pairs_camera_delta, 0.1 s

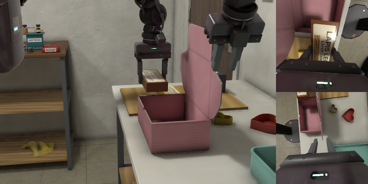R 195 -62 810, -6 74 67, 99 -5 14, 30. L 46 -41 1162, 0 96 30, -99 4 -15, 66. Base. Camera 429, -1 -96 -30

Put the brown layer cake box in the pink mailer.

R: position x=+0 y=-1 z=+0 rotation rx=+0.0 ry=+0.0 rz=-0.1 | L: position x=+12 y=+16 z=-51 rotation rx=-0.1 ry=+0.1 rz=-0.2 grip=-2 | base forward=+0 left=+0 turn_left=+0.0
